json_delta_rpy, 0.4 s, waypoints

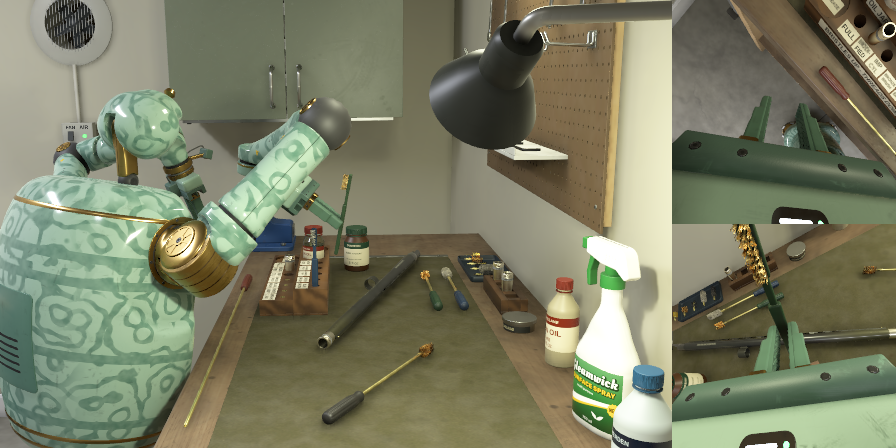R 490 -171 1099, 49 -62 -61, -82 -56 -10, 12. L 432 241 1061, 38 0 -93, -20 -98 -8, 33. Base. Camera -550 -1213 1397, 69 69 -20, 71 -71 -1

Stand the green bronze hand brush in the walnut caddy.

{"right": {"position": {"x": -12.6, "y": 73.1, "z": -34.9}, "rotation": {"roll": -11.8, "pitch": -2.2, "yaw": 5.2}, "grip": 0.00}, "left": {"position": {"x": -0.4, "y": -0.1, "z": 0.4}, "rotation": {"roll": 0.0, "pitch": -0.1, "yaw": 0.0}}, "base": {"forward": 0.0, "left": 0.1, "turn_left": 0.0}}
